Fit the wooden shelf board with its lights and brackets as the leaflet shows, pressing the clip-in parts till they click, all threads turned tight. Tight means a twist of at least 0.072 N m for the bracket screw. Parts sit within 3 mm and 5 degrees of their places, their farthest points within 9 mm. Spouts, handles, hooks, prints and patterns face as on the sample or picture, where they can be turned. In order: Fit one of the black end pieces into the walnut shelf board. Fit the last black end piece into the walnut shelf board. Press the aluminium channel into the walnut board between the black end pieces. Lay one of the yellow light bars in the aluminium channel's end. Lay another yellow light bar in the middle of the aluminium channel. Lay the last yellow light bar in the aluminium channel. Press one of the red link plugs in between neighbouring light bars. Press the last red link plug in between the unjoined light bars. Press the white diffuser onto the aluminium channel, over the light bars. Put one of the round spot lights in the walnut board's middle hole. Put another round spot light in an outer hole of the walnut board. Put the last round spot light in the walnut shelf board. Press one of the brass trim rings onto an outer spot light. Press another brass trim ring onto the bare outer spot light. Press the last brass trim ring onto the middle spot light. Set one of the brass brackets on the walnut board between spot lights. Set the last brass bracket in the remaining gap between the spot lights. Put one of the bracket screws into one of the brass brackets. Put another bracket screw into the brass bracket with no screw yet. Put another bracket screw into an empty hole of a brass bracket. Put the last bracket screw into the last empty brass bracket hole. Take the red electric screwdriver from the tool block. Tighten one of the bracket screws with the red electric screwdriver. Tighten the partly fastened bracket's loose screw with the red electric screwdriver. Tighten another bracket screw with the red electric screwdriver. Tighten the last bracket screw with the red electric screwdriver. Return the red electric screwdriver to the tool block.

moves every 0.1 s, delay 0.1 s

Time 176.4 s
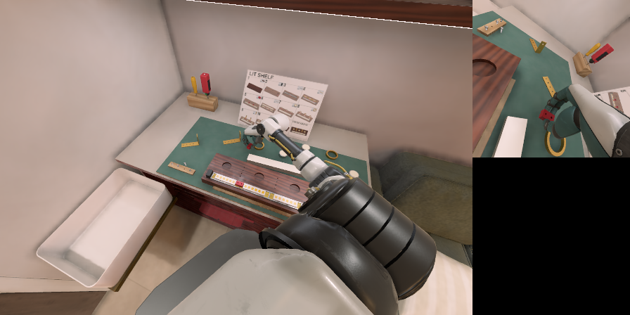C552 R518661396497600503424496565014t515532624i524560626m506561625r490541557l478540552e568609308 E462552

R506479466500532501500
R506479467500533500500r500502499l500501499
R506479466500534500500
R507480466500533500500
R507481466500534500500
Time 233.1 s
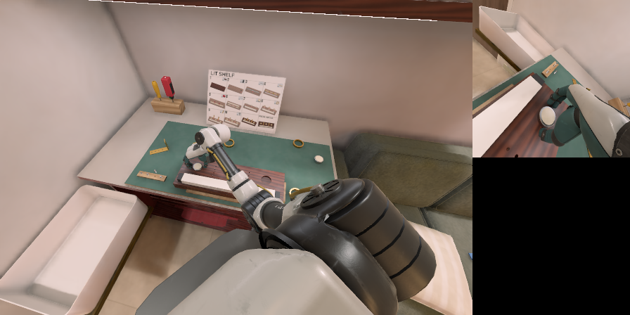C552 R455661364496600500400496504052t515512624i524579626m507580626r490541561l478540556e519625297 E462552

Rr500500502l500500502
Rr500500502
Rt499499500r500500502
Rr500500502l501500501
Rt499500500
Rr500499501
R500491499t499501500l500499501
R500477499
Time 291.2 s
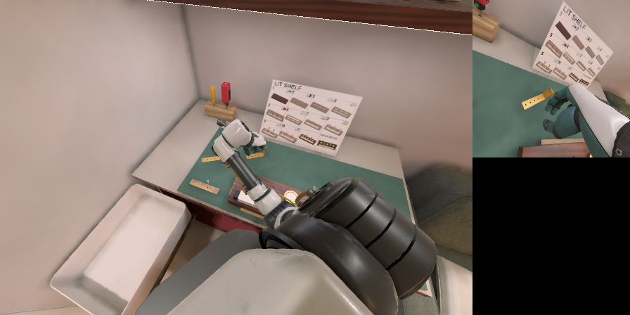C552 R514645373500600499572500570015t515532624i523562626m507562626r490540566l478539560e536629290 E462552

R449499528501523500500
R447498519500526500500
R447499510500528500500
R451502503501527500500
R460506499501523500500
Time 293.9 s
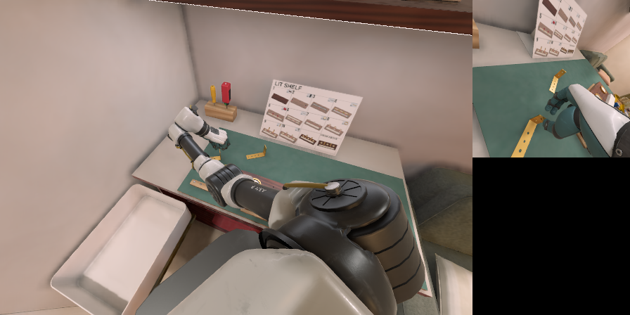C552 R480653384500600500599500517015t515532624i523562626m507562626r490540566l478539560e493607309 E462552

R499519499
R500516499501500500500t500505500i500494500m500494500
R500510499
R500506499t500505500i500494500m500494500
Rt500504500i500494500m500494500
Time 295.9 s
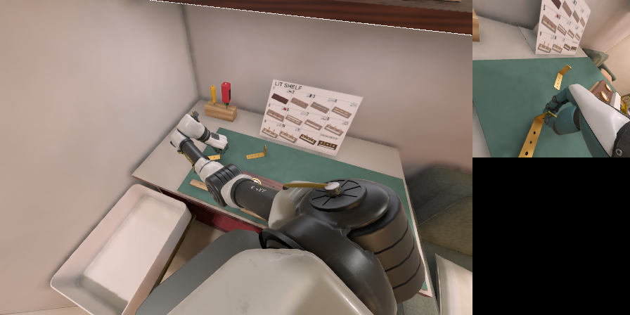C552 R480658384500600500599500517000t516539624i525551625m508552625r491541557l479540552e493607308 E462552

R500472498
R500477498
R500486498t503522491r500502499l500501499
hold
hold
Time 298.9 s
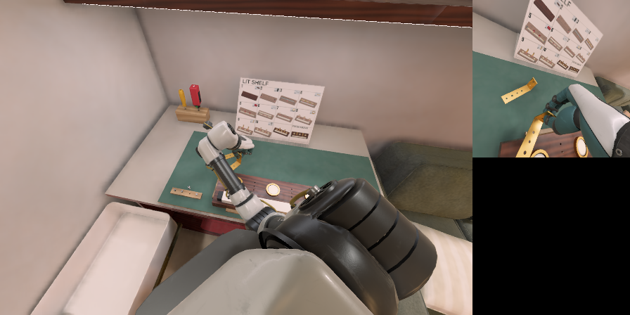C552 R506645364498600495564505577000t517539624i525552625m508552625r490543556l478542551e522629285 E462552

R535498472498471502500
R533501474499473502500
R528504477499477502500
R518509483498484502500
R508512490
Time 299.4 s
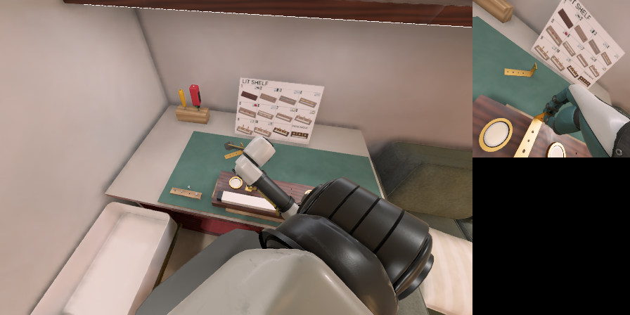C552 R522647352498600491523509597000t517540624i525552625m508551625r490543556l478542551e568624276 E462552

R500509497499497501500
R498504499
hold
R499499500
hold
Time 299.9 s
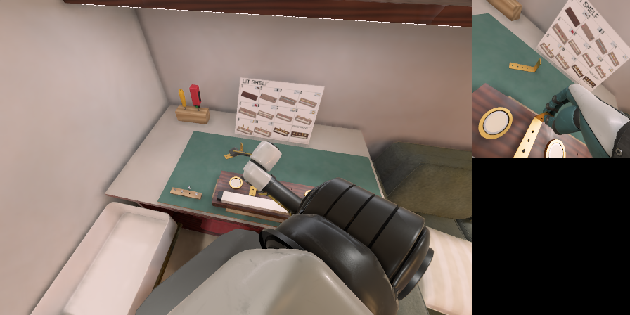C552 R523649351498600490520510597000t517540624i525552625m508551625r490543556l478542551e572622275 E462552

hold
Rt501522490
R497499501
hold
hold
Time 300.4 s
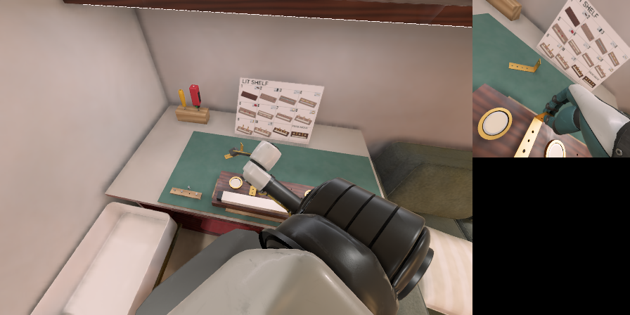C552 R522650351498600490520510597000t517540624i525552625m508552625r490543556l478542551e571622275 E462552

hold
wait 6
R499499500502499499500
R499498501506497498500
R499499500507496498500
R499501500
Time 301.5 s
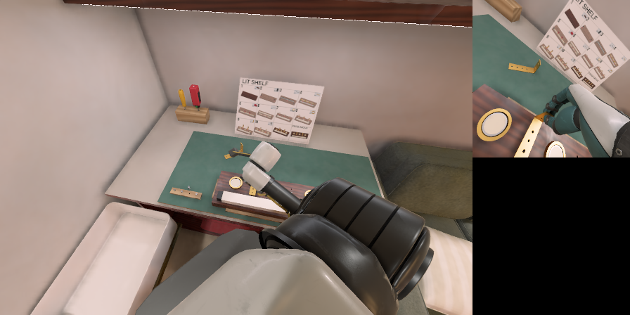C552 R522650351499600493519507598000t517540624i525552625m508552625r490543556l478542551e571623273 E462552

R499503499
R499504500
R498504500
hold
hold
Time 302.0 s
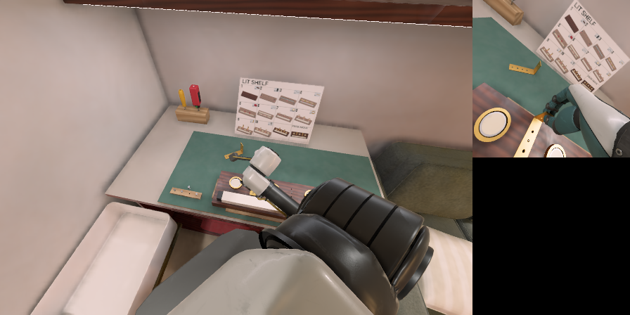C552 R522651352500600497517503599000t517540624i525552625m508552625r490543556l478542551e570624270 E462552

hold
Rt500517494i497493498m498492496
Rt500506498i499498499m499497499
Rt500499500i500501500m500501500
Rt500497500i501503500m500503500
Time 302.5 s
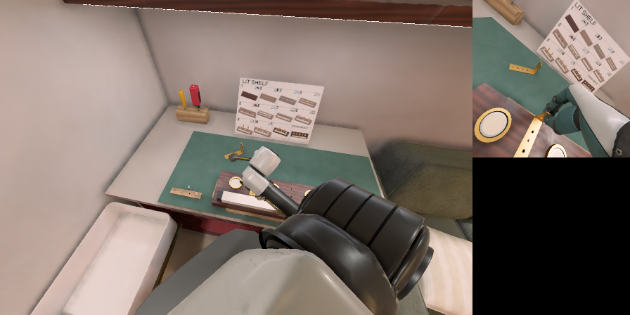C552 R522651352500600497517503599000t517539624i524553626m508552625r490543556l478542551e570624270 E462552

Rt500496500i501505500m501505500
Rt499493500i500508500m500510500r500498504l500498504
Rt499495500i499506500m499507500r500499503l500499503
Rt499498500m498504500r500498507l501498505
R499498499t499501500m498500500r500500504l501500503
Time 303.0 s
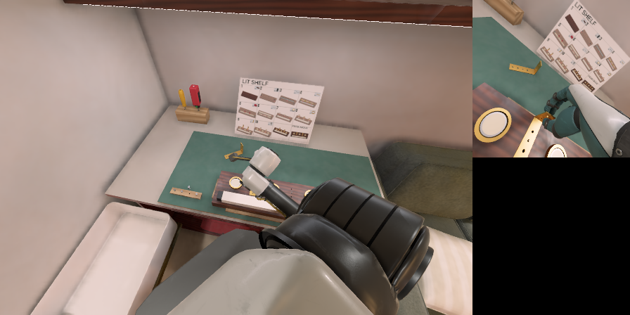C552 R522651352500600497517503599014t516532624i525560626m508561625r490542559l478540554e570624270 E462552

R499493499r500500504l500500503
R499486500t499500500i500501500m499500500r500500502l500500502
R497478504500502500500m500501500r500500502
R495473509501506500500l500500501
R491476523501516499500t500499500r500499501l500500501
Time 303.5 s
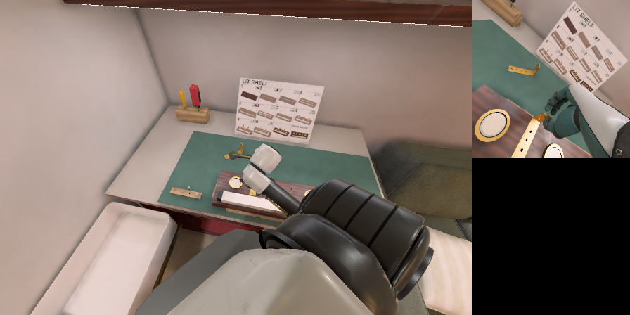C552 R522647352500600497517503598014t515532624i524562626m506562625r490541564l478540558e571623273 E462552

R486483537501525499500r500499501
R481491546500530499500r500499501
R480496547500531499500l501499501
R481499547501532499500
R483499546501532499500
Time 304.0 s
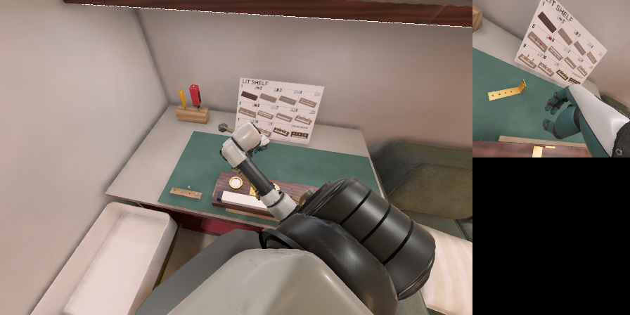C552 R517640368499600498553502585016t515532624i524562626m506562625r490540566l478539559e543628288 E462552

R483499546501531499500
R484501544501530499500
R486511538502526499500
R489521528501520500500
R494525515501512500500
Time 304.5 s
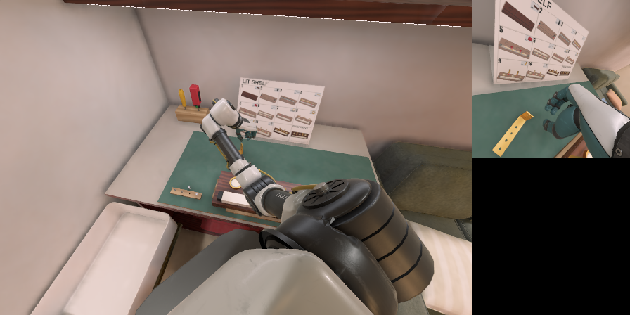C552 R509642390500600499587500549016t515532624i524562626m506562625r490540566l479539560e518618308 E462552

R498520505
R500511499
hold
hold
hold
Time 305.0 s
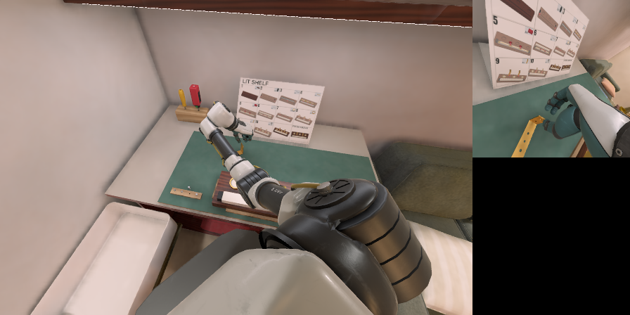C552 R507650394500600500592500539016t515532624i524562626m506562625r490540566l479539560e515616311 E462552

hold
hold
R501498498
hold
R501497498
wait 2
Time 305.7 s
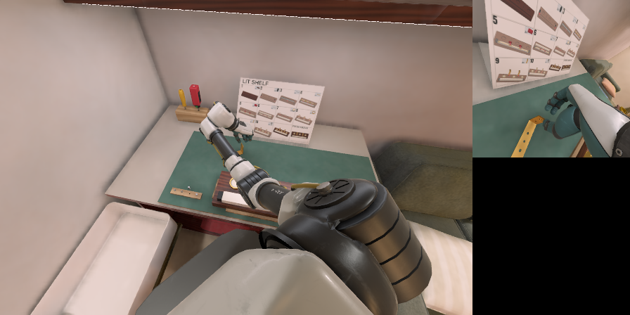C552 R508650394500600500592500539016t515532624i524562626m506562625r490540566l479539560e515616310 E462552

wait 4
R500504499
R500511499
R500518498
R499519498
R500519498
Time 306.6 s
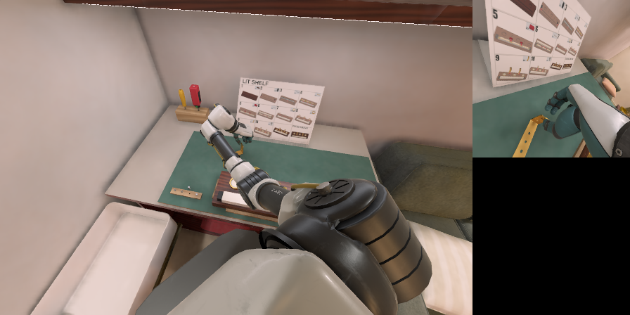C552 R508655394500600500592500539016t515532624i524562626m506562625r490540566l479539560e515616309 E462552

R500516499t500504500i500494500m500495500
R500511499
R500505499t500504500i500494500m500495500
R500501499t500504500i500494500m500495500
Rt500504500i500494500m500495500
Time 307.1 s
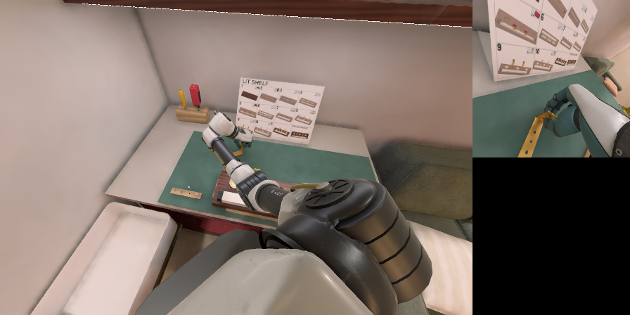C552 R508662394500600500592500539007t515535624i524556626m506557625r490540566l479539560e515617309 E462552

Rt500504500m500494500
Rt500501500i499497499m500499500
Rt501509497i498494498m499497498r500500499l500500499
Rt502518493i497491496m499493495r500500497l500500497
Rt503523490i497489495m499490494l501500497
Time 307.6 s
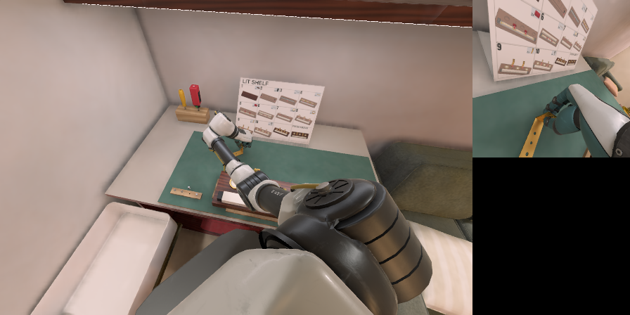C552 R508662394500600500592500539000t515538624i524552626m506553625r490540565l479539559e515617309 E462552

Rr500500497
Ri497488495m499490495r500500497l501501497
hold
Rr500500497l500500498
R499496498r500500497l500500498
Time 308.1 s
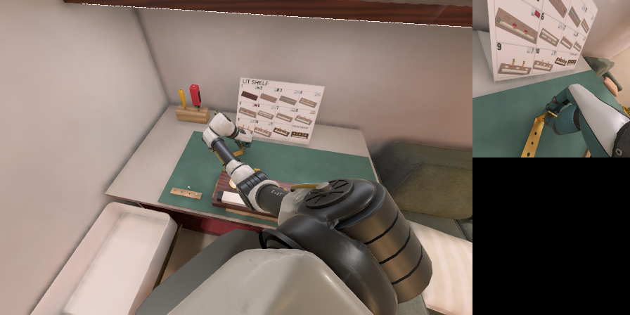C552 R508662394500600500592500539000t515539624i525551626m505552625r490540561l479540555e515617309 E462552

R499493498
R501487499500498500500
R506478500499494500500r500501498l500501499
R513473501499487500500
R521474502498479501500
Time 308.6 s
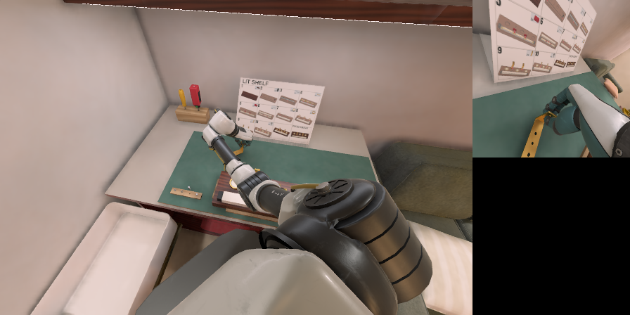C552 R508658394500600500591500542000t515539624i525551626m505552625r491540558l479540553e516617309 E462552

R527479502498474501500r499501499l500501499
R529481503498471501500
R528481503498471501500
R527481503498471501500t502522491r500502499
R527482502498472501500
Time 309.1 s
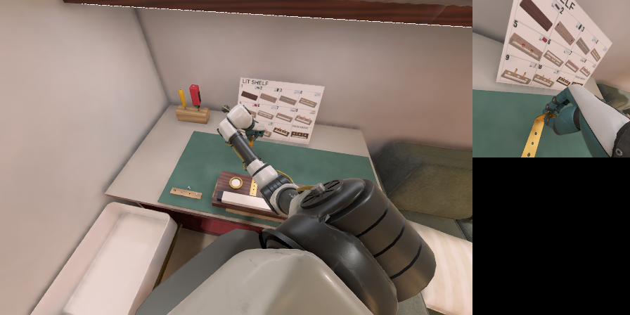C552 R521648396500600496563503578000t515539624i525551626m505552625r490541556l478541551e541619307 E462552

R528482502498471501500
R528482503498471502500
R528481503497471502500
R525483502497474503500
R521485502498478503500
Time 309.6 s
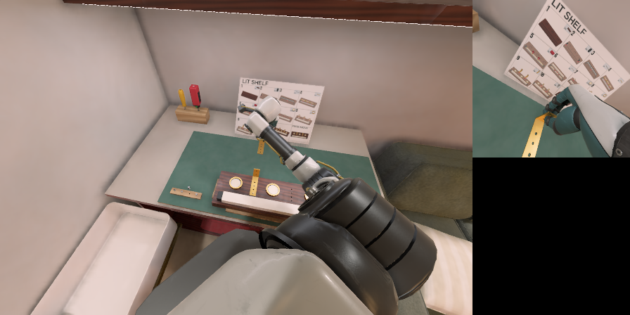C552 R535640398501600492519508598000t514539624i525550625m505552625r490543556l478541551e574604310 E462552

R514490501499485502500
R506493500
hold
R499498500
R500499500500500500500
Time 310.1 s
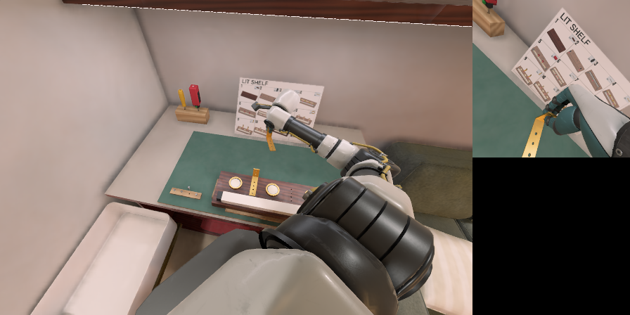C552 R539637398500600491502509600000t514539624i525550625m505552625r490543556l478541551e585592311 E462552

R500499500
B499501499
B495505496
Rt503522491i495488495 B487513489
B477522482
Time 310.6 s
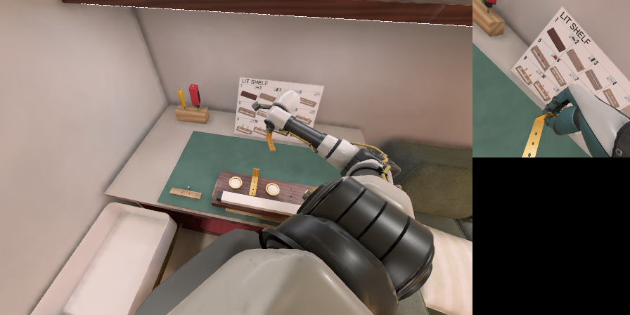C552 R539638398500600490502510600000t514539624i525550625m505552625r490543556l478541551e585592307 E462552

B469530475
B464536470
B461539468
B460540468
B463538469
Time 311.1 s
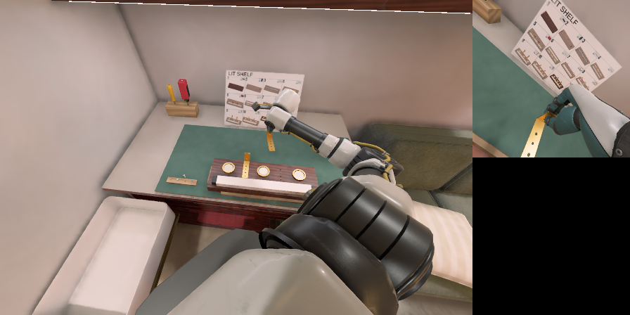C552 R539637398500600491501509600000t514539624i522551626m505552625r490543556l478541551e585592307 E462552

B468533473
B475526478
B483517485
B492507493
hold
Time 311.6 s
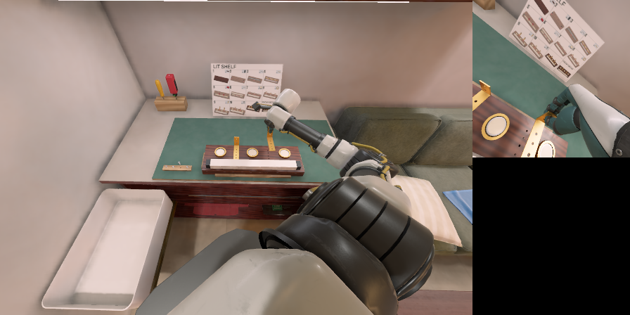C552 R540637400500600491502509600000t514539624i522551626m505552625r490543556l478541551e585593313 E462552

hold
hold
hold
hold
hold
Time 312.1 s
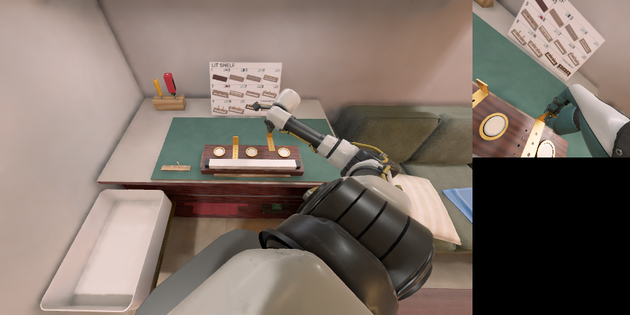C552 R539637398500600491502509600000t514539624i522551626m505552625r490543556l478541551e585592310 E462552

hold
hold
hold
Rt502522491
R499499499
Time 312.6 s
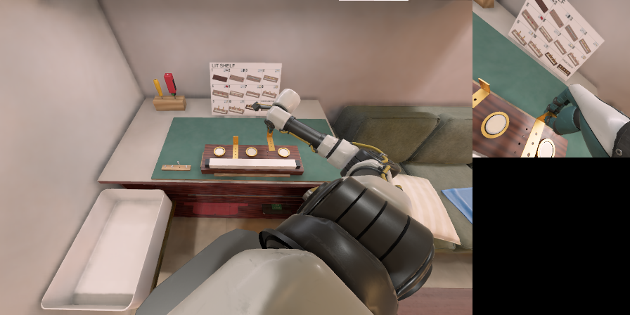C552 R539637398500600491502509600000t514539624i522551626m505552625r490543556l478541551e585592311 E462552

R499505499
R499514499
R498523499
R498526499
R499522499
